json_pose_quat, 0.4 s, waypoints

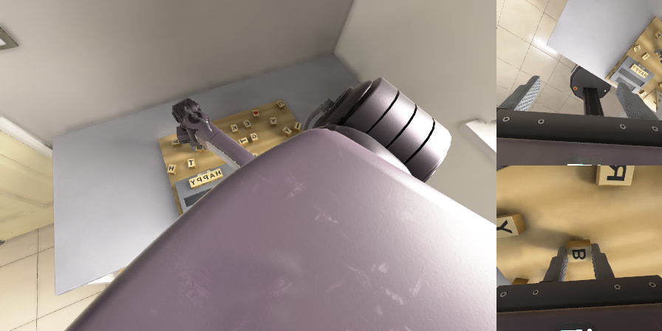R 522 -263 38, 0 0 -100, -64 -77 0, 33. L 545 192 542, 0 0 -100, 0 -100 0, 110. Base. Head -50 64. Camera 96 -48 759, 28 -34 -90, -77 -64 0
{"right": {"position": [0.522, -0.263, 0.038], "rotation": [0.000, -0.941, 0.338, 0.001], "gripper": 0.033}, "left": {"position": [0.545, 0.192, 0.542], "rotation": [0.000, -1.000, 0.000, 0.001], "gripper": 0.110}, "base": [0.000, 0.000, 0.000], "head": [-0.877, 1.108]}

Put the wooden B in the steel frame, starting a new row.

{"right": {"position": [0.500, -0.259, 0.077], "rotation": [0.004, -0.912, 0.410, -0.001], "gripper": 0.020}, "left": {"rotation": [0.000, -1.000, 0.000, 0.000]}, "head": [-0.875, 1.109]}
